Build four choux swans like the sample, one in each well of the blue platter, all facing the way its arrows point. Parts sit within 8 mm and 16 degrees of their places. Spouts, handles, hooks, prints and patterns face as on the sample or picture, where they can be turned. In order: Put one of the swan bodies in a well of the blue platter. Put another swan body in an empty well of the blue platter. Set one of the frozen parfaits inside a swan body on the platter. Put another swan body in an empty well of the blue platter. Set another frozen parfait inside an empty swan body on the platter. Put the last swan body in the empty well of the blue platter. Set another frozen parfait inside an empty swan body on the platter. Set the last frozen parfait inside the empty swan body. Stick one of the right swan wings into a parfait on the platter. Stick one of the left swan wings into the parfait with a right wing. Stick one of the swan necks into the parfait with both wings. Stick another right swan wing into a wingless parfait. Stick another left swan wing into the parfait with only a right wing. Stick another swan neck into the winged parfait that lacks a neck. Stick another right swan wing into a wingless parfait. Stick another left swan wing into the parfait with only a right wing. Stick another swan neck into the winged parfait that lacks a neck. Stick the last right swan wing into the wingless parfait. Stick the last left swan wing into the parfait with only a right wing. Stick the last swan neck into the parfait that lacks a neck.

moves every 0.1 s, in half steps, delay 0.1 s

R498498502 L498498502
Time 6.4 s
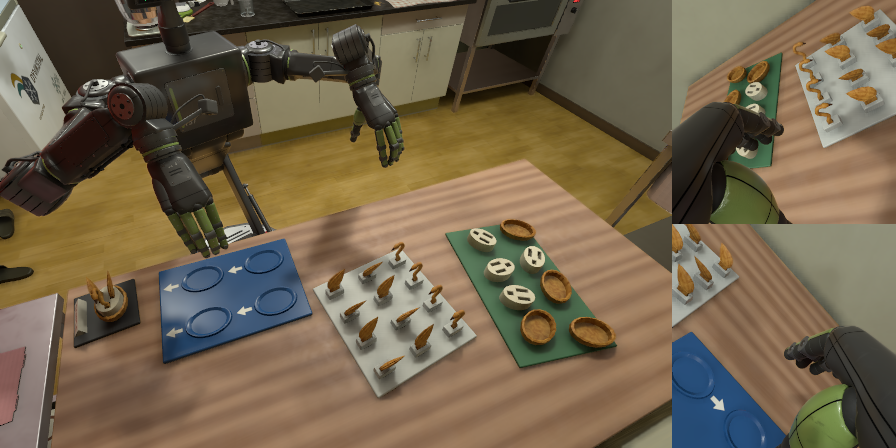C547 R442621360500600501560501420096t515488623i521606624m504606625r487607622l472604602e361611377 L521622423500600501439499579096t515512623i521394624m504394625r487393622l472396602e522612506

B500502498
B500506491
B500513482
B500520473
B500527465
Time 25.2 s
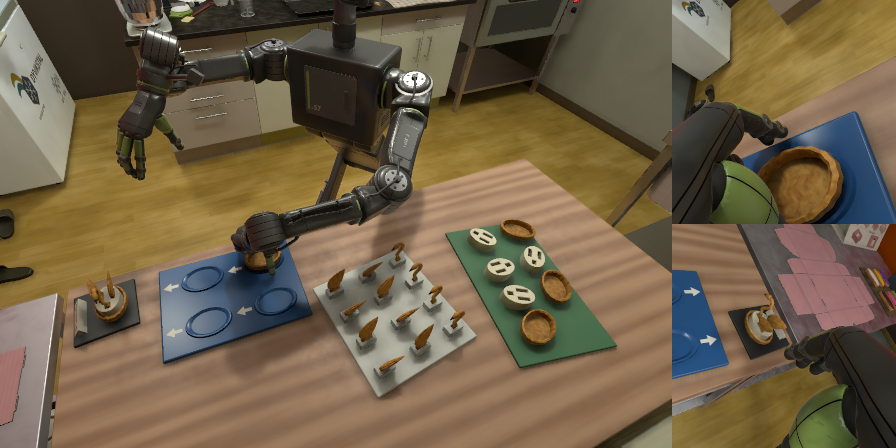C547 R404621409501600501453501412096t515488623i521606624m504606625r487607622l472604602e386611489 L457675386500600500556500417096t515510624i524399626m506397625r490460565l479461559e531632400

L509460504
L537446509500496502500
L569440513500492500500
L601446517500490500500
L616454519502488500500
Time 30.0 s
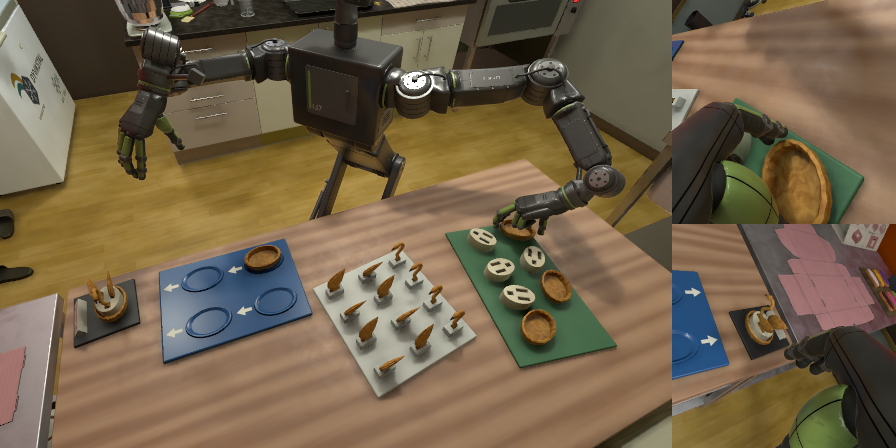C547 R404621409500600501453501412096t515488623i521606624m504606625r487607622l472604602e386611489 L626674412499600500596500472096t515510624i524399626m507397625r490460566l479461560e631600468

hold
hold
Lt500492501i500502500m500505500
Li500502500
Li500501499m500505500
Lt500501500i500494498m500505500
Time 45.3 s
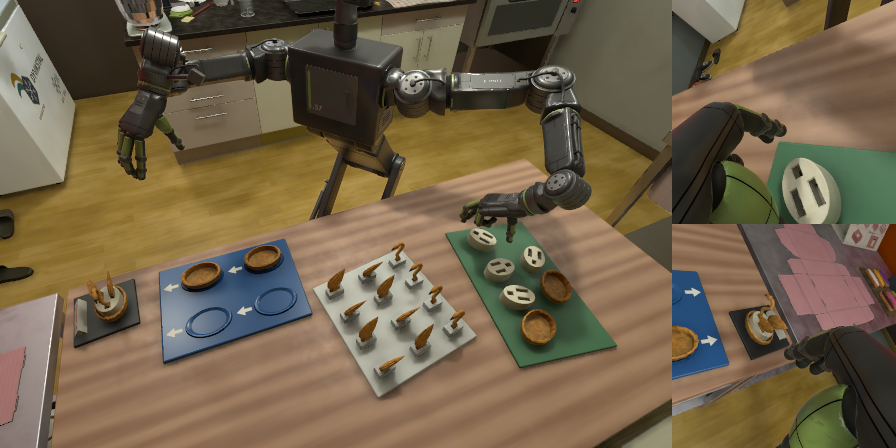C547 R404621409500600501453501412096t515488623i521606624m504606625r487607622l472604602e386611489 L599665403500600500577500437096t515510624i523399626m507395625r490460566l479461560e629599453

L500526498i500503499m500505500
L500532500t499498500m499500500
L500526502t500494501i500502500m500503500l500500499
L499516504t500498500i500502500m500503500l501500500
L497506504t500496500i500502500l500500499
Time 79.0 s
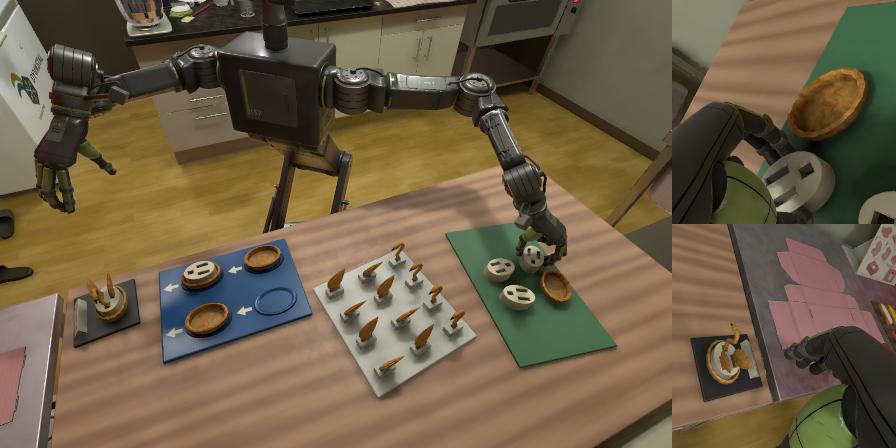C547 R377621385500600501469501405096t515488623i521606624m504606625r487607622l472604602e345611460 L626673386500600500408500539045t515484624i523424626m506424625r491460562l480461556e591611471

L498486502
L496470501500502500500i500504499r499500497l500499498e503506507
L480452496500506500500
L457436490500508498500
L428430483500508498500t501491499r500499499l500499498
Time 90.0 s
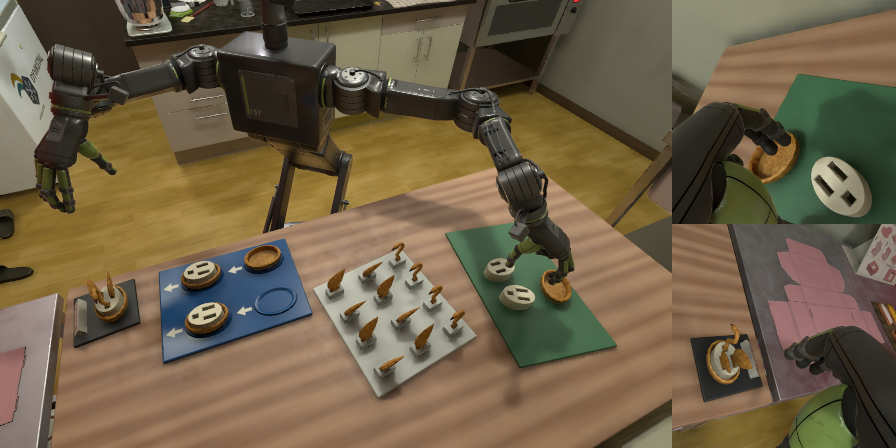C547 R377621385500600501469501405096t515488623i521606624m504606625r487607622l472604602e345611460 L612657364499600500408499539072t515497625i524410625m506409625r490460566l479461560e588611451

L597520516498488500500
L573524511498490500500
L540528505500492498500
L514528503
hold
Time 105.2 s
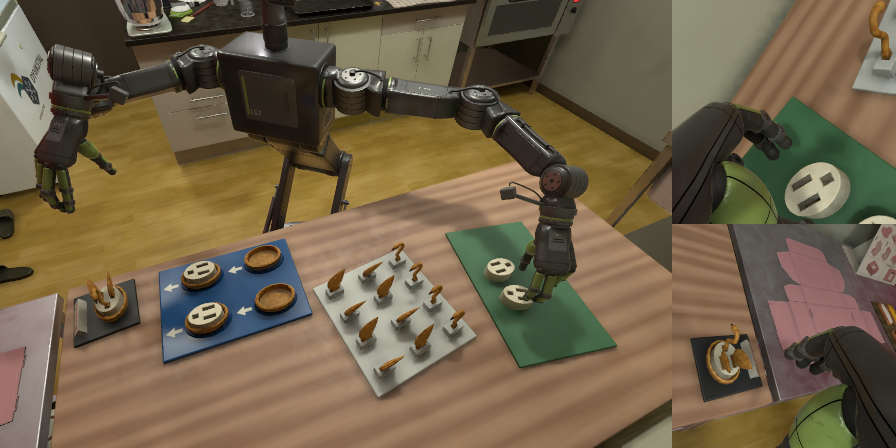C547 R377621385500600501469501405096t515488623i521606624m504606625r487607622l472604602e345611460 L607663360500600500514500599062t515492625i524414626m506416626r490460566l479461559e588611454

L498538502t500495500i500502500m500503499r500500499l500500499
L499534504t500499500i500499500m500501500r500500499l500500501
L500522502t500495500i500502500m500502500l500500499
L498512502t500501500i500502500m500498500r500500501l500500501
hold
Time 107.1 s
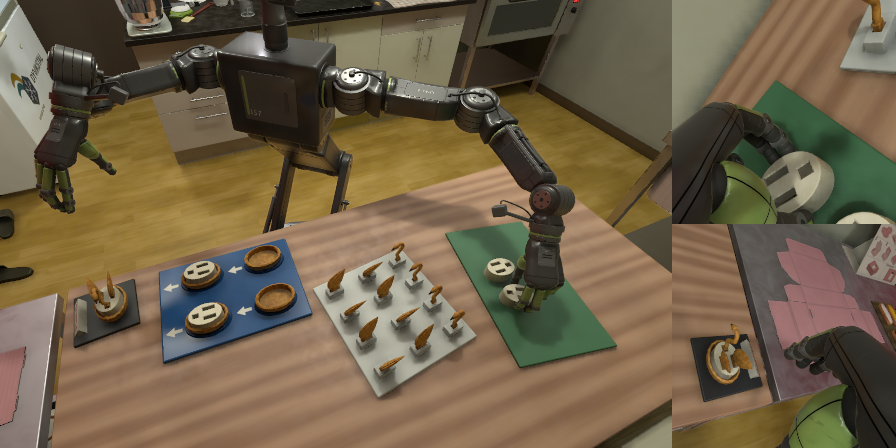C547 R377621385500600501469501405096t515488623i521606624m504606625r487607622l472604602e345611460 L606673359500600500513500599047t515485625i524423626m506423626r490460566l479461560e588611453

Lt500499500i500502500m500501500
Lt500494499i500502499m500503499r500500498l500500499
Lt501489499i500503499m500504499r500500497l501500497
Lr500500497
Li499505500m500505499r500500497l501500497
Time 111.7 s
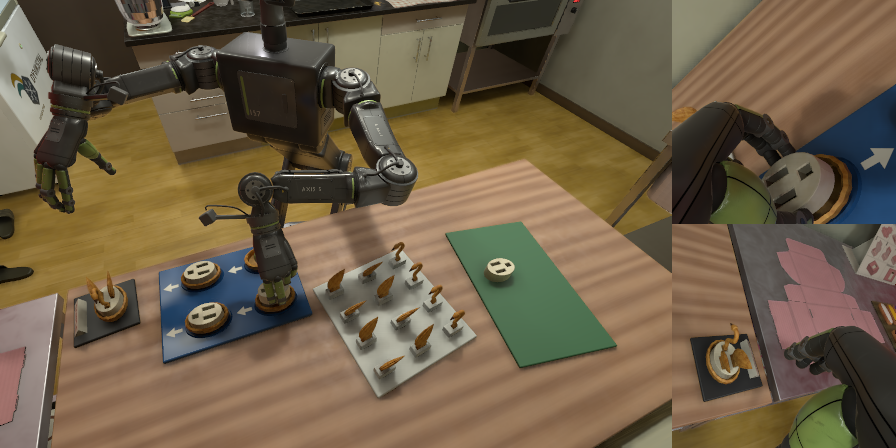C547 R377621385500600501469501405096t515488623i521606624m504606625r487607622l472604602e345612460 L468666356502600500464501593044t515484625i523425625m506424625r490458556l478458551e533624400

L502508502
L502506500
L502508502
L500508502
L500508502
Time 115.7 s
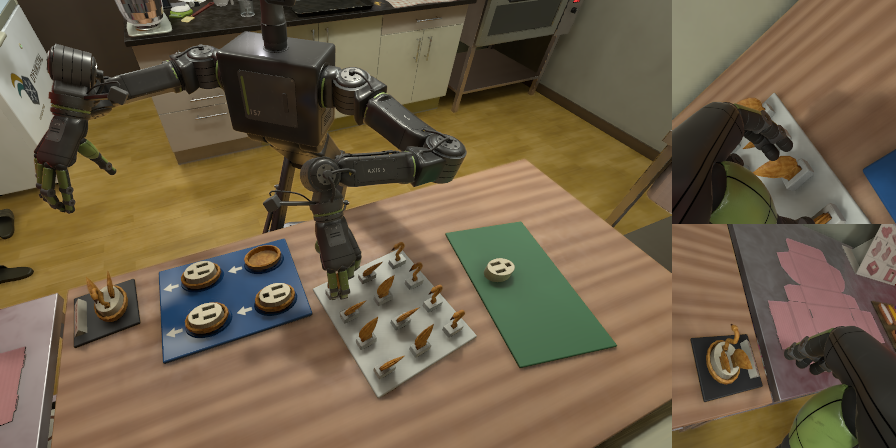C547 R377621385500600501469501405096t515488623i521606624m504606625r487607622l472604602e345612460 L503656356502600499466501594060t515491625i524416625m506416625r490460566l479461559e562618414

L621486514500502500500
L621490516
L621490518500502500500
L620492522
L619494526498502500500
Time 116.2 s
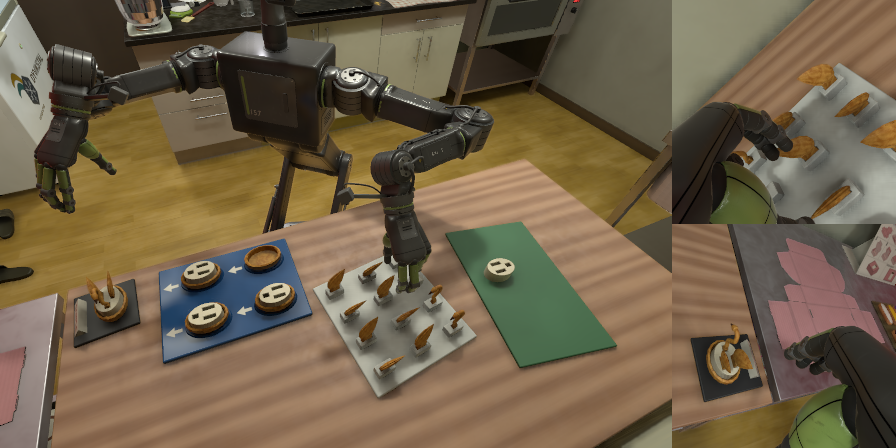C547 R377621385500600501469501405096t515488623i521606624m504606625r487607622l472604602e345612460 L537653359501600500468500595060t515491625i524416625m506416625r490460566l479461559e582614438

L618496532
L618496534500502500500
L617500536e516486576
L617504538e511490573
L614510541500502500500e506490564
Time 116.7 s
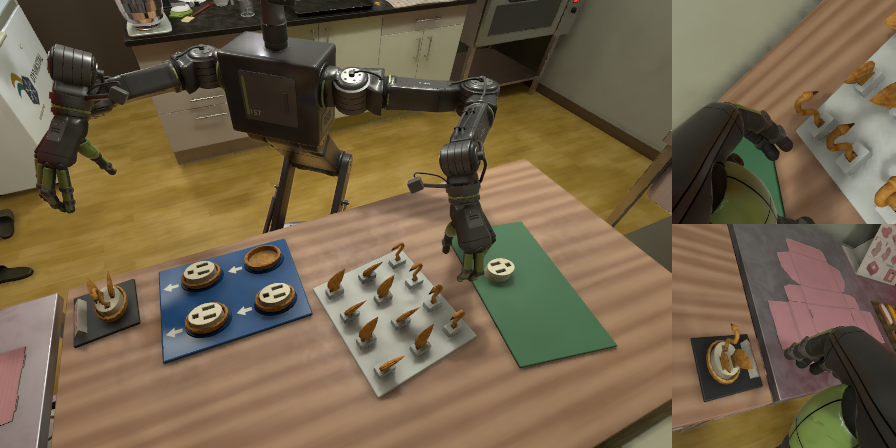C547 R377621385500600501469501405096t515488623i521606624m504606625r487607622l472604602e345612460 L573653368500600500469500595060t515491625i524416625m506416625r490460566l479461559e591607465

L610516543500502500500e503490560
L603520539e501496547
L585526534e500500533
L561532523500502500500e499496516
L530534514e499498504
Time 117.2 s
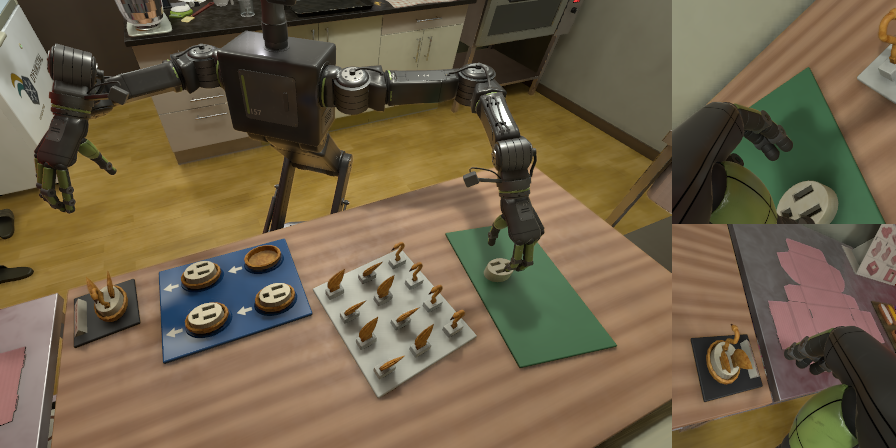C547 R377621385500600501469501405096t515488623i521606624m504606625r487607622l472604602e345612460 L599659376500600500470500595060t515491625i524416625m506416625r490460566l479461559e591606476

L509526506e500500500
L500512502e500500498
L498502502e500500498
Le500502500
hold
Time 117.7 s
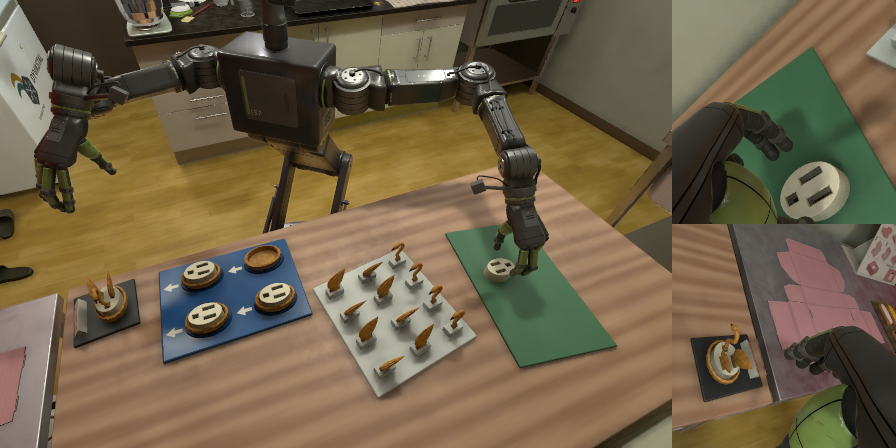C547 R377621385500600501469501405096t515488623i521606624m504606625r487607622l472604602e345612460 L603665378500600500471500596060t515491625i524416625m506416625r490460566l479461559e591606476

L498498502
L495508503498498500500
L495518505
L497528504500498498500
L497532504
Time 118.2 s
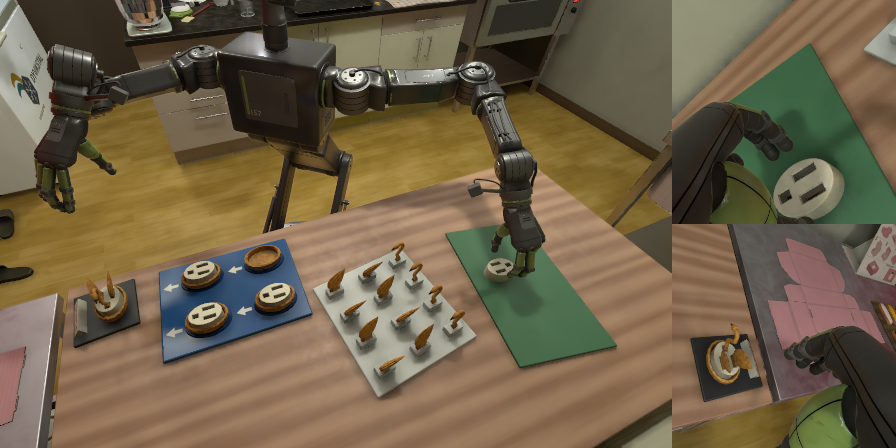C547 R377621385500600501469501405096t515488623i521606624m504606625r487607622l472604602e345612460 L602668378500600500470500595060t515491625i524416625m506416625r490460566l479461559e591606477

L498526502
L498514502
hold
hold
Lt500498500i500502500m500502500
Lt500495500i500505500m500505500
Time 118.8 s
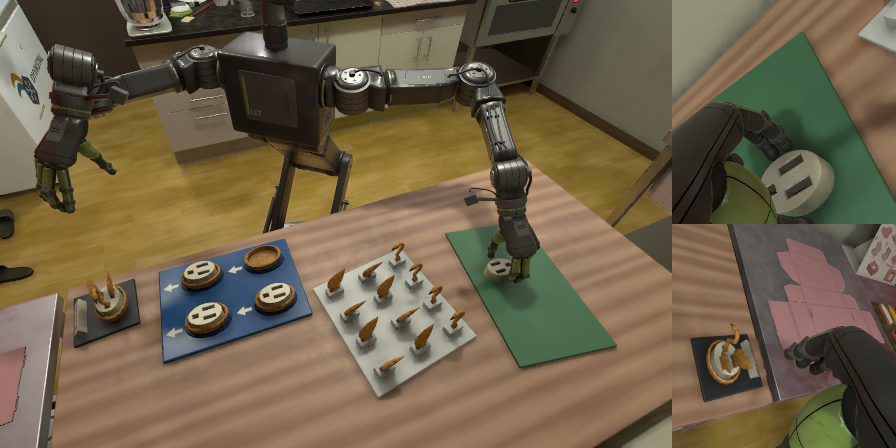C547 R377621385500600501469501405096t515488623i521606624m504606625r487607622l472604602e345612460 L602673378501600500470500595060t515491625i524416625m506416625r490460566l479461559e591606475

Li500505500m500505500
Lt500496500i500505500m500505500
Lt500496500i500505500m500505500
Lt500496500i500505500m500505500
Lt500501500i500502500m500501500
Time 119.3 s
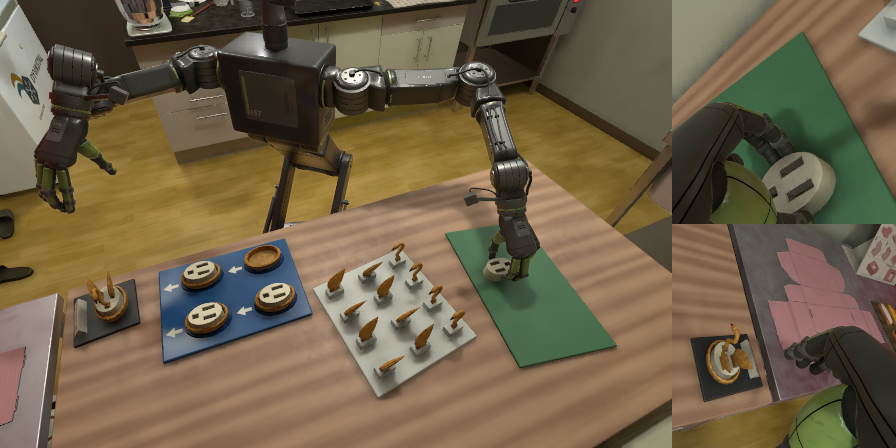C547 R377621385500600501469501405096t515488623i521606624m504606625r487607622l472604602e345612460 L602673378501600500470500595047t515486625i524423625m506423625r490460566l479461559e591606475

Lt500496500m500501500r500500499
Lt501490499i500503500m500503499r500500497l500500498
hold
Lt501490499i499505499m500505499r500500497l501500497
Li499506499m500506499r500500497
Lr500500497l501499498
Lr500500497l500500498
L498486502500504500500
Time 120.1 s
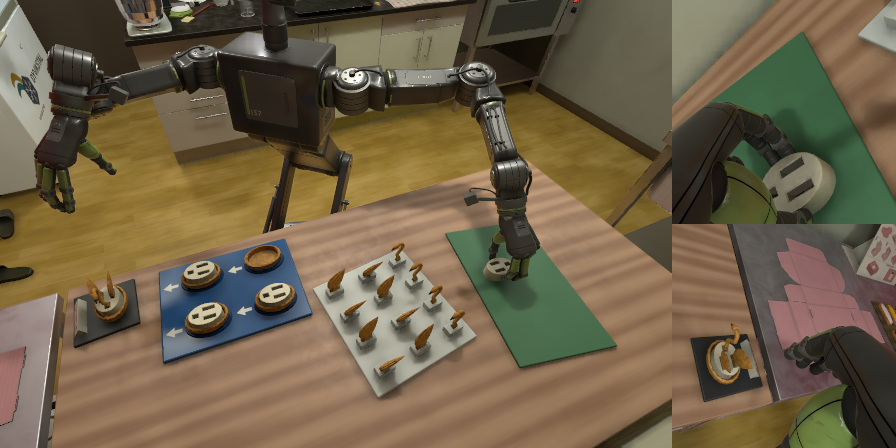C547 R377621385500600501469501405096t515488623i521606624m504606625r487607622l472604602e345612460 L602673378501600500470500595044t515484625i524425625m506425625r490460561l479460556e591606475

L496470501500510500500r500499497l500500498
L481452503498520500500
L461438503498530500500
L436434506500540500500t500490499r500499498l500499498
L411440506500546500500e501508508
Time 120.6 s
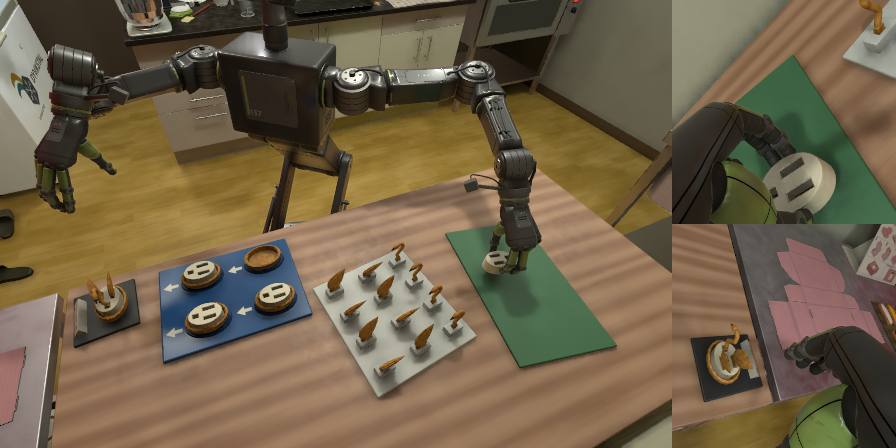C547 R377621385500600501469501405096t515488623i521606624m504606625r487607622l472604602e345612460 L598664378501600499484501599044t515484625i524425625m506425625r490459558l479460553e591605478

L397450505500552500500e501510496
L391458504500556500500r499498499l500499499e501508486
L387468506500560500500e502514478
L385472505500562500500
L386476503500564500500
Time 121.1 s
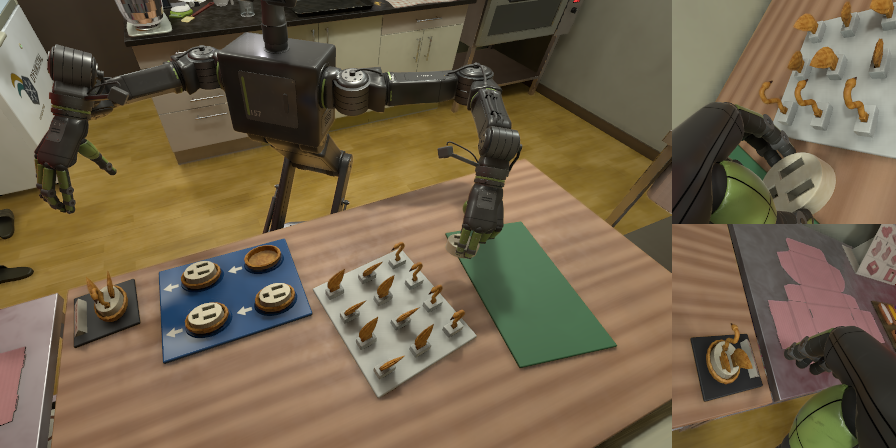C547 R377621385500600501469501405096t515488623i521606624m504606625r487607622l472604602e345612460 L571652380501600499533501594044t515484625i524425625m506425625r490457556l478458551e591608476

L385484505502566500500
L383486505502570500500
L383488505500570500500
L383492505500570502500
L385496507500572502500
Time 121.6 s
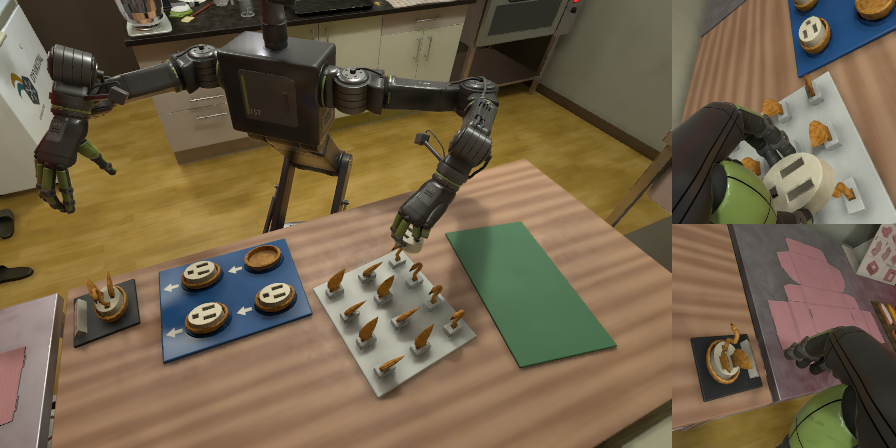C547 R377621385500600501469501405096t515488623i521606624m504606625r487607622l472604602e345612460 L540648381501600499583500556044t515484625i524425625m506425625r490457556l478458551e590610460

L385500507500572500500
L383500507500570500500
L383502507500570500500
L385504505500570500500
L385508507500568500500e420508394
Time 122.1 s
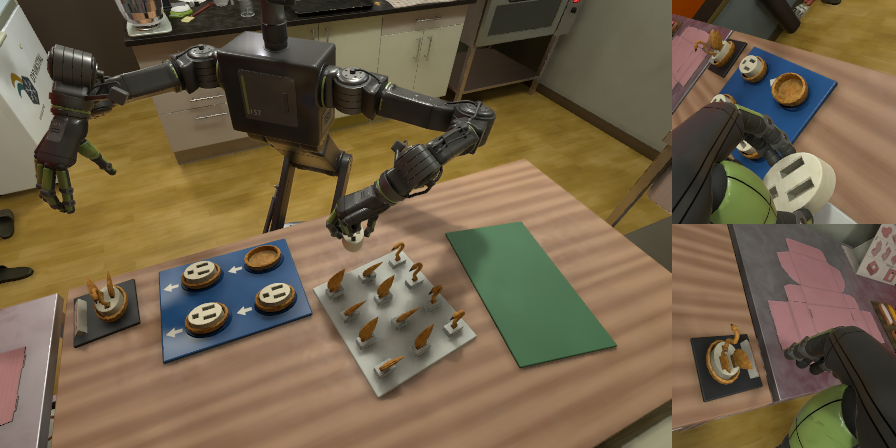C547 R377621385500600501469501405096t515488623i521606624m504606625r487607622l472604602e345612460 L509648383500600499600500491044t515484625i524425625m506425625r490457556l478458551e579612433

L385510507500564500500e409504400
L385512507498562502500e399504408
L385516507498560502500
L391522506498556500500
L399530506500552500500
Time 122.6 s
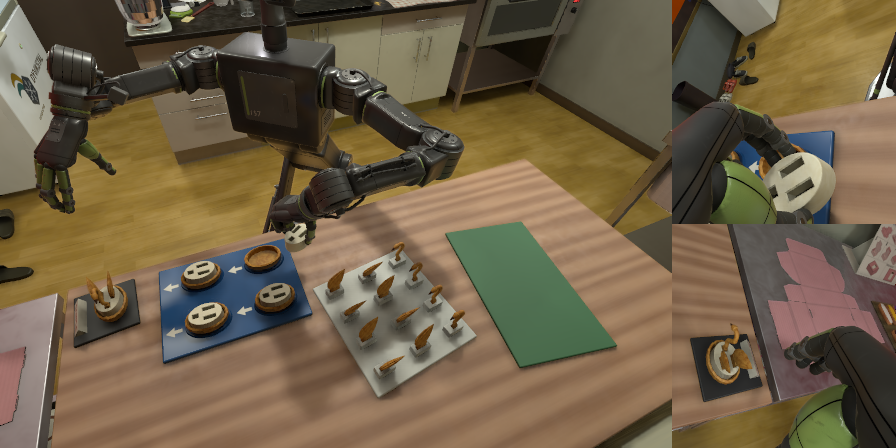C547 R377621385500600501469501405096t515488623i521606624m504606625r487607622l472604602e345612460 L477652384499600499576500435044t515484625i524425625m506425625r490457556l478458551e553614408

L420532506500546500500
L440534505498542500500
L465534504498534502500e442510485
L487530504500526502500
L499518504500514500500
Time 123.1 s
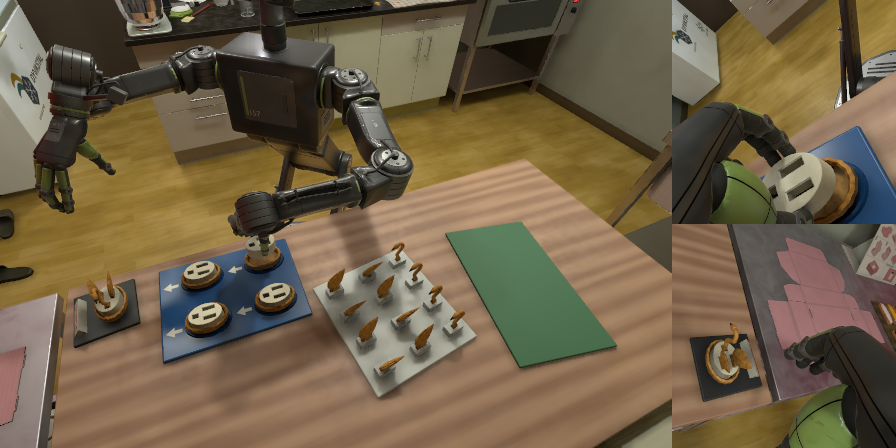C547 R377621385500600501469501405096t515488623i521606624m504606625r487607622l472604602e345612460 L457661385499600500542500409044t515484625i524425625m506425625r490457556l478458551e528619398

L502506502
hold
hold
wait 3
L502498500
hold
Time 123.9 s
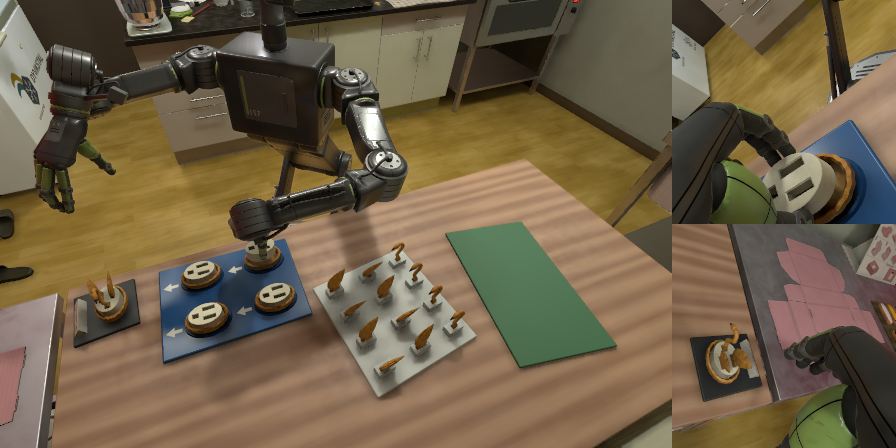C547 R377621385500600501469501405096t515488623i521606624m504606625r487607622l472604602e345612460 L457664385499600500536500407044t515484625i524425625m506425625r490457556l478458551e527620398

hold
L502498502500502500500
L501502504
L501504504502502500500
L503506505502504500500
L501506504502504500500
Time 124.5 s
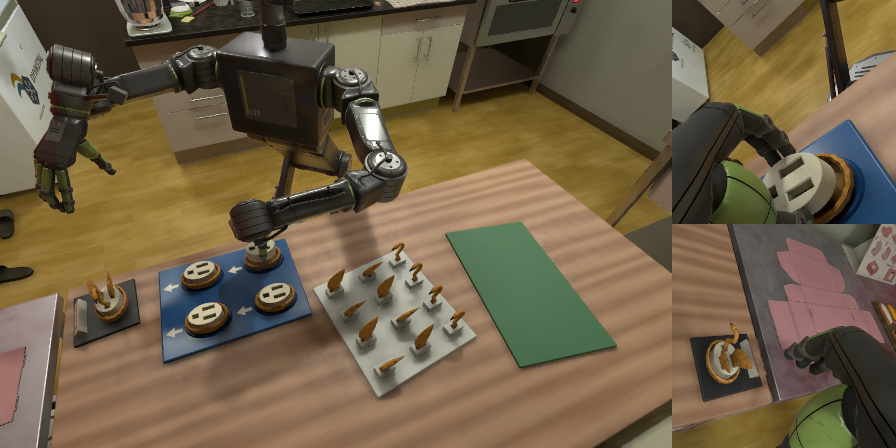C547 R377621385500600501469501405096t515488623i521606624m504606625r487607622l472604602e345612460 L458665385499600501535501406044t515484625i524425625m506425625r490457556l478458551e526620398

L501506504
L502506502
L502508502
L502508502
L502508502
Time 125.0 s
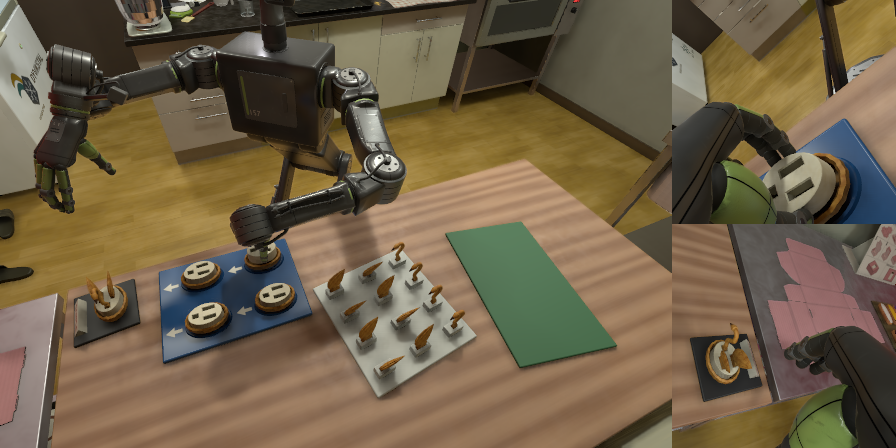C547 R377621385500600501469501405096t515488623i521606624m504606625r487607622l472604602e345612460 L458667386499600502534502406044t515484625i524425625m506425625r490457556l478458551e526621398

L502508500
L500508500
L500506502
L500504502
L502504502
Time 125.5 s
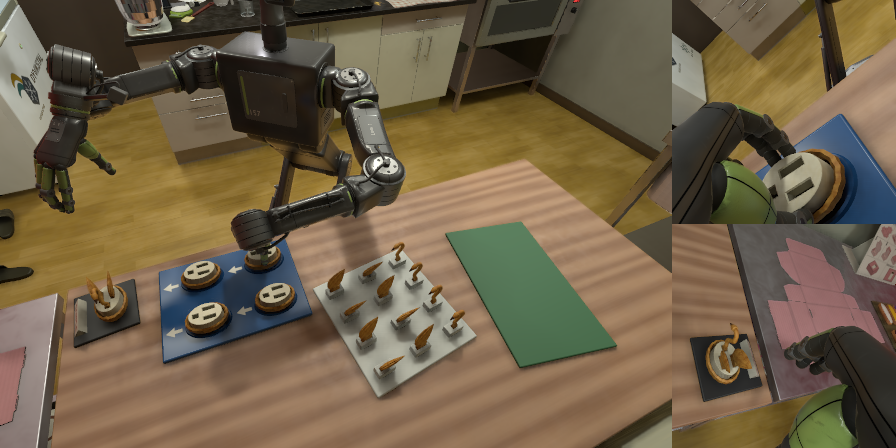C547 R377621385500600501469501405096t515488623i521606624m504606625r487607622l472604602e345612460 L458670385499600502534502406044t515484625i524425625m506425625r490457556l478458551e526623398

hold
L502502502
L500502502
L500504502
hold
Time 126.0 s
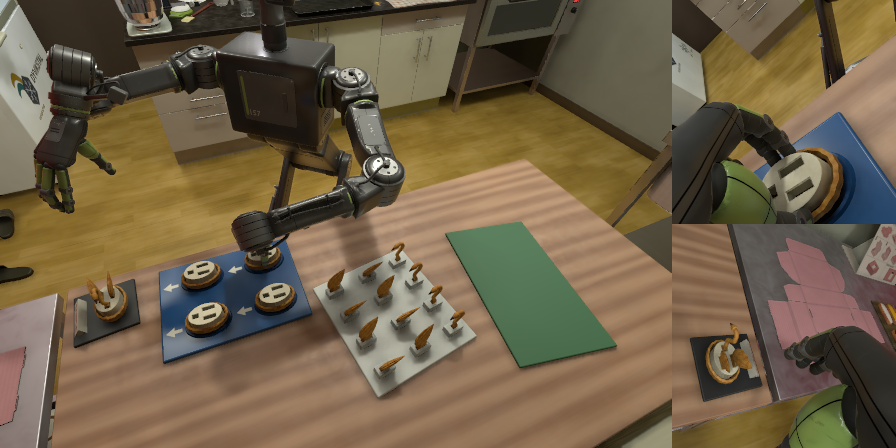C547 R377621385500600501469501405096t515488623i521606624m504606625r487607622l472604602e345612460 L458671386499600502534502406044t515484625i524425625m506425625r490457556l478458551e526623398

L502498502
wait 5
Lt500494499i500503499m500503499
Lt500499500i500501500m500501500
Lt500502500i500498500m500498500
Lt500503500i500496500m500496500
Lt500506500i500492500m500492500r500501501l500501501
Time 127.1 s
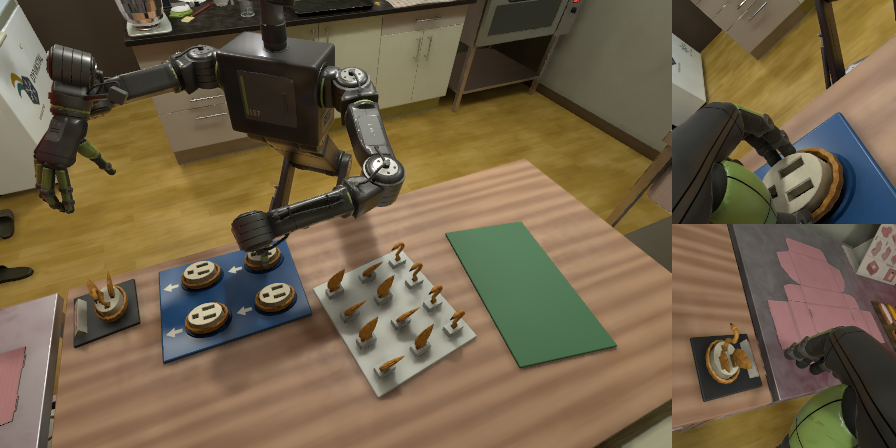C547 R377621385500600501469501405096t515488623i521606624m504606625r487607622l472604602e345612460 L458671386499600502534502406047t515486625i524424625m506424625r490457556l478458551e526623398

Lm500493500r500501502
Lt500502500m500496500r500502506l500501504
Li500499500r500501504l501503505
L502496502r500501506l501501506
Lr500501505
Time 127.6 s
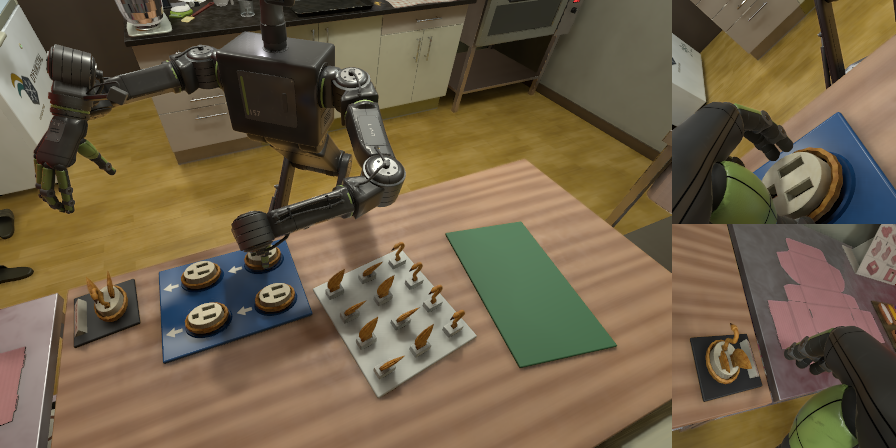C547 R377621385500600501469501405096t515488623i521606624m504606625r487607622l472604602e345612460 L458671386499600502534502406059t515491625i524416625m506416625r490459561l478460555e526623398

L500486502r500501503l501499503
L500460502r500500502
L502438502l500500501
L502430502
L502440502
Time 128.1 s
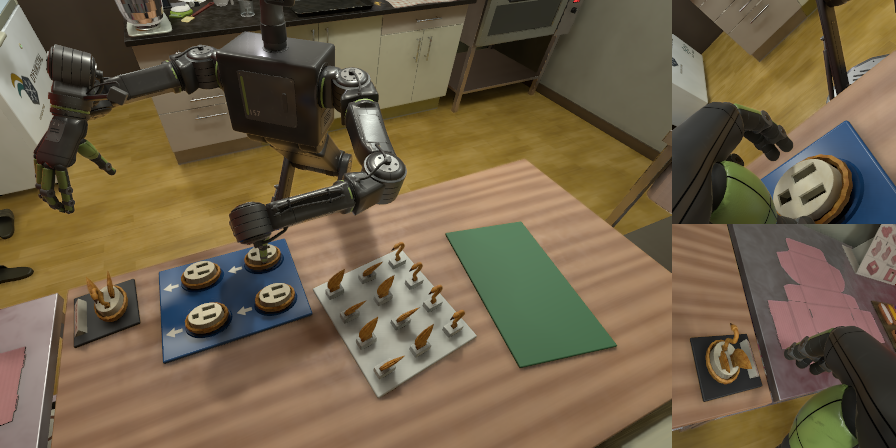C547 R377621385500600501469501405096t515488623i521606624m504606625r487607622l472604602e345612460 L458663386499600502534502406059t515490625i524416625m506416625r490460566l479460559e526620398

L502466502
hold
hold
hold
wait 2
Lt500504500i498495501m499509497
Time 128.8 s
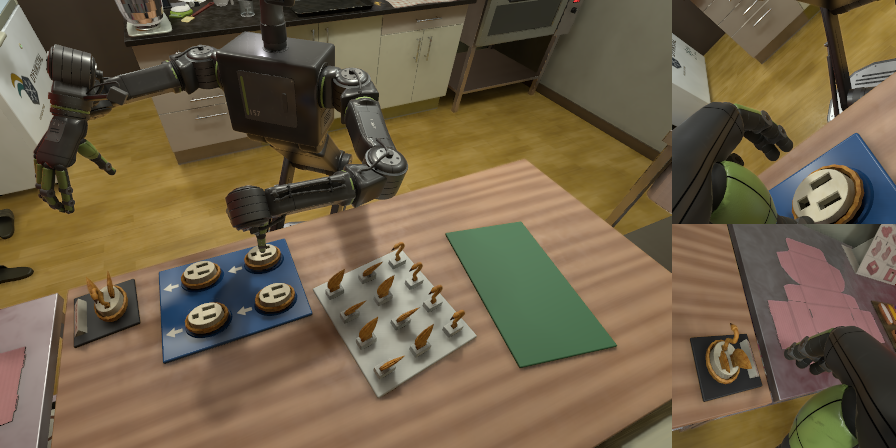C547 R377621385500600501469501405096t515488623i521606624m504606625r487607622l472604602e345612460 L458656386499600502534502406059t515490625i524416625m506416625r490460566l478460559e526617397

Lt500511501i495487501m499523485
Lt500518500i494485500m499537464
Lt501517498i494486497m501528458
Li496491497m501513472
Lm501503488
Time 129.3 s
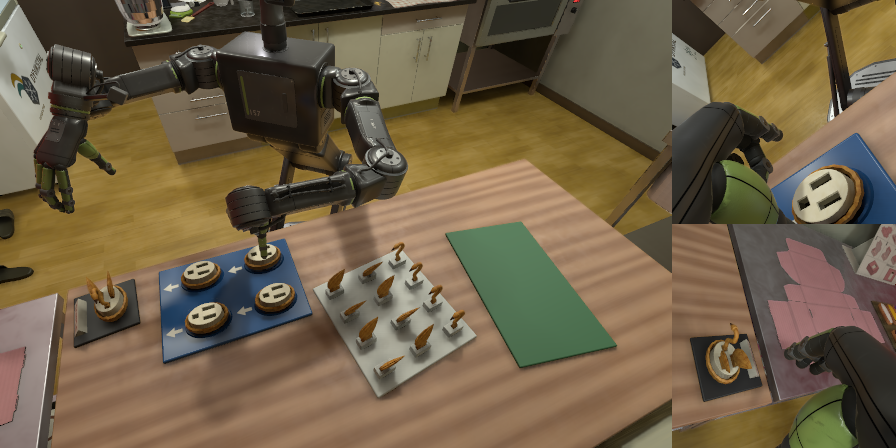C547 R377621385500600501469501405096t515488623i521606624m504606625r487607622l472604602e345612460 L458656386499600502534502406068t515510624i517399625m506455584r490460566l478460559e526617397

Lm500501494
Lm500500495
R497502508 L502496500500496500500t500491501i500510501
R486510522500502500500 L507490497502482500500t500489501i500512501
R473520536500504500500 L513486494502470500500t500486501i500512500e535492508
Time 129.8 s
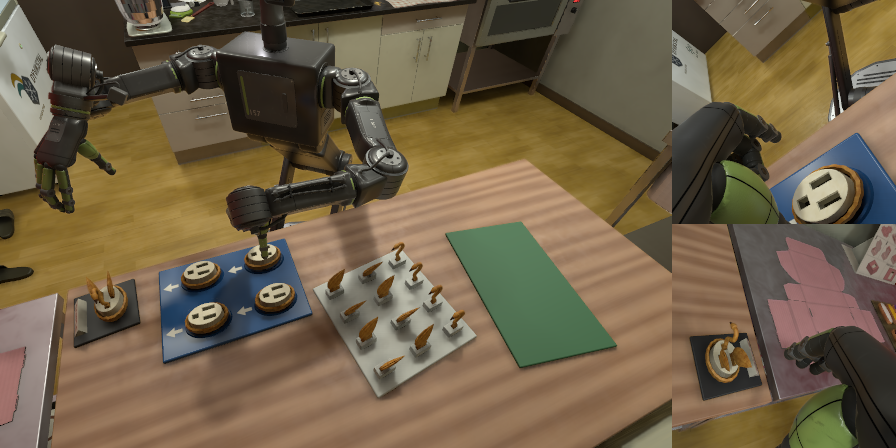C547 R376622386500600501469501405096t515488623i521606624m504606625r487607622l472604602e345612461 L458656385499600502536502407062t515507624i515403626m506456574r490460566l478460559e526617397

R463530548498506500500 L524484490500462502500t500488500i500510499
R457534555498508500500 L533482484500456502500t500488500i500511500
R455534557500508500500 L543484477502452502500t500488500i500512500
R460534554500506500500 L552486471502450500500t500488500i500512500
R465528544500504502500 L561488465502446500500t500490500i500512500
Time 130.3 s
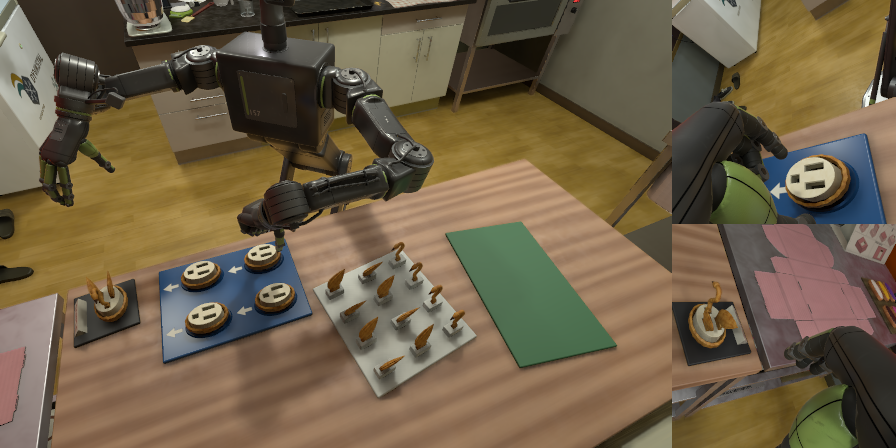C547 R365630399501600500463500407096t515488623i521606624m504606625r487607622l472604602e336617475 L466652380497600502570503428033t515487625i515422625m506456574r490460566l478460559e539616401

R476520532 L566488463502444502500t500491500i500512500e572490538
R489508516500502500500 L568488464502440502500t500491500i500505500
L568490464502438502500i500503500
L568492464502436502500t500497499i500506499m500500499r500500499l501500499
L568494462500434502500t500498500i500503500m500500501r500500501l501500500
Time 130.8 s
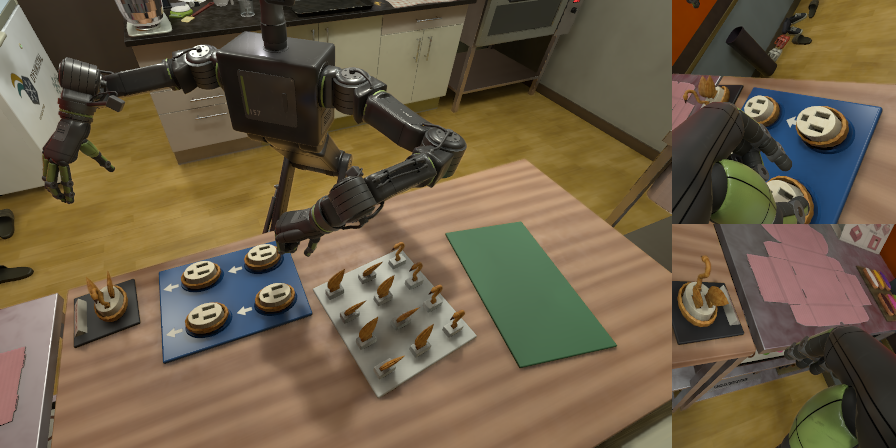C547 R361634405500600499461500408096t515488623i521606624m504606625r487607622l472604602e332619485 L484649370495600501597505477014t516474625i515434626m506456574r490460566l478460559e558614411

L566494463500432502500t500498500i500502500m500500501r500500501
L565494465500432502500t500493499i501505499m500500498r500500499l500500499
L565494465500432502500t500499500i500501500m500500499r500500499l500501500
L565494465499430504500t499499500i499498500m500500501r501500500
L565496465498430502500r500500501l500500501
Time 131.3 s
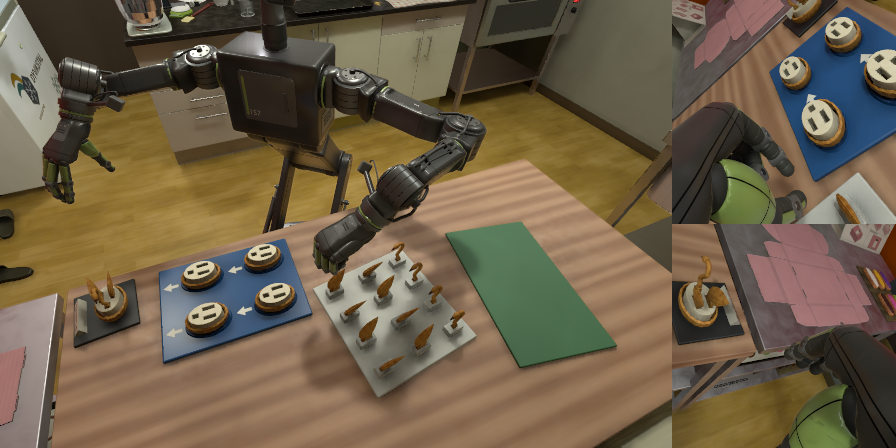C547 R361634405500600500461500408096t515488623i521606624m504606625r487607622l472604602e332619485 L502648359493600498591507540007t516470624i516439625m506457573r490460565l479461559e573613424

L563496465498432502500m500500501
L564496463498432502500
L564498463500432502500
L563498465500434502500
L563498465498436502500e503492505
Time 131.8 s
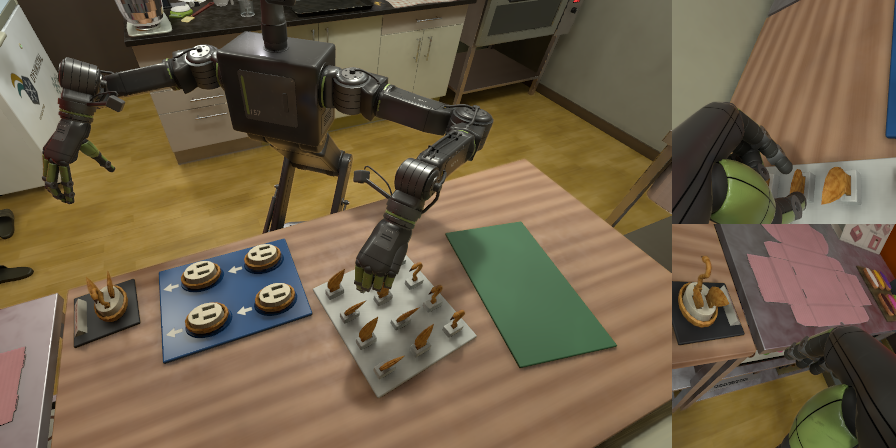C547 R361634405500600500461500408096t515488623i521606624m504606625r487607622l472604602e332619485 L519648348495600492548509587009t515470624i515437625m506456575r490460566l478461560e579613432

L563500465498436500500
L561502465498438500500
L559508466498442500500
L557506468498446500500
L550506471498450500500
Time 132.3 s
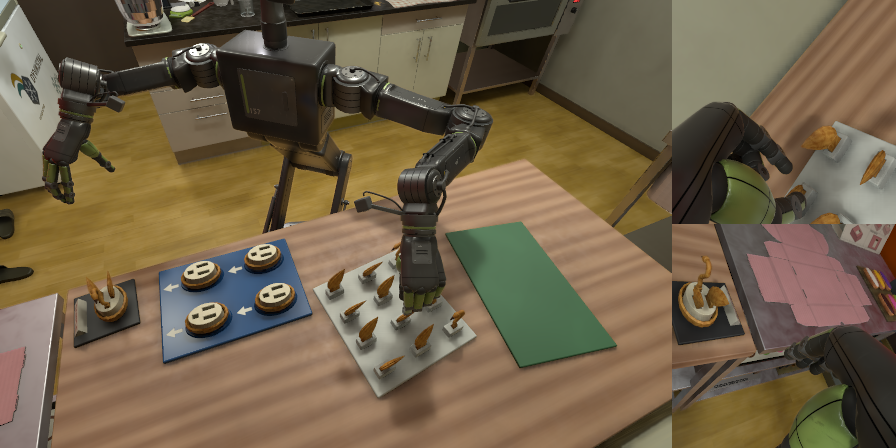C547 R361634405500600500461500408096t515488623i521606624m504606625r487607622l472604602e332619485 L537649338500599489493511599009t515470624i515436625m506456575r490460566l478461560e578612431

L543508475498454500500
Re500500498 L534512480500458498500e482498474
L525516486500464498500
L511516494498474500500
L502516502498484500500
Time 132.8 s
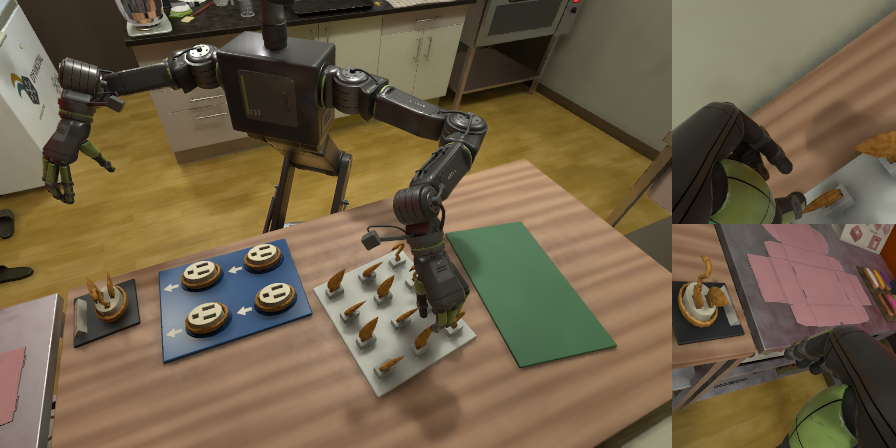C547 R361634405500600500461500408096t515488623i521606624m504606625r487607622l472604602e332619485 L547653331505599489456512589009t515470624i515436625m506456575r490460566l478461560e573612425

L499508504
hold
L498498502500500500500
hold
Re501508494 L500502502e496510499
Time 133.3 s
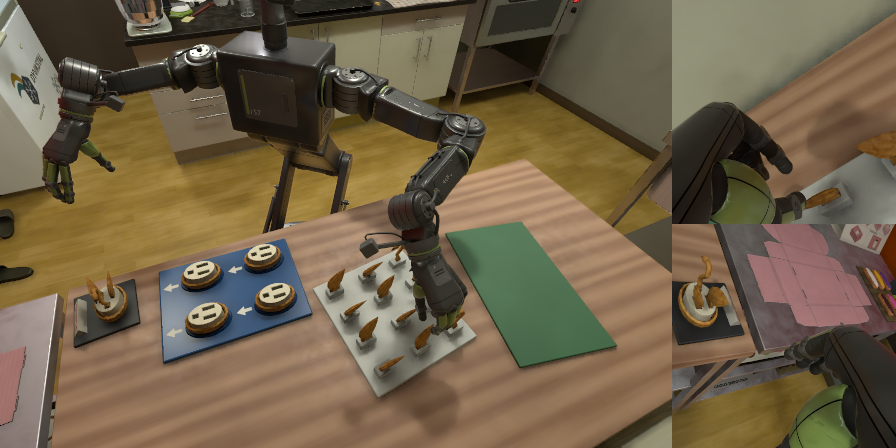C547 R361634405500600500461500408096t515488623i521606624m504606625r487607622l472604602e332619485 L547655331506599489452513587009t515470624i515436625m506456575r490460566l478461560e573613424

L500516502500498498500
L500530502
L498532502
L498536502
L498538502
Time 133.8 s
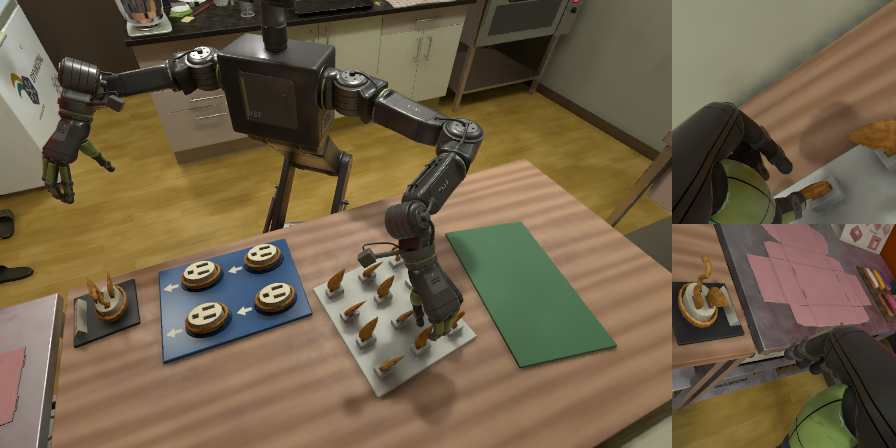C547 R361634405500600500461500408096t515488623i521606624m504606625r487607622l472604602e332620485 L546663331507599489451513586009t515470624i515436625m506456575r490460566l478461560e572616423

L500536502
L499524504
L499510504
L500502502
hold
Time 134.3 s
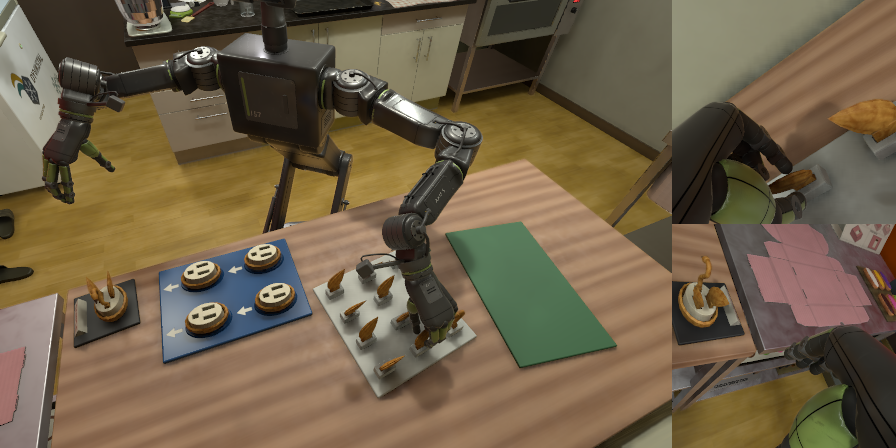C547 R361634405500600500461500408096t515488623i521606624m504606625r487607622l472604602e332620485 L546669331507599489451513586009t515470624i515436625m506456575r490460566l478461560e572618423

hold
L500496502
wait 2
L497496504
hold
L500496502
hold
L500496502
Lt500496500i500504500
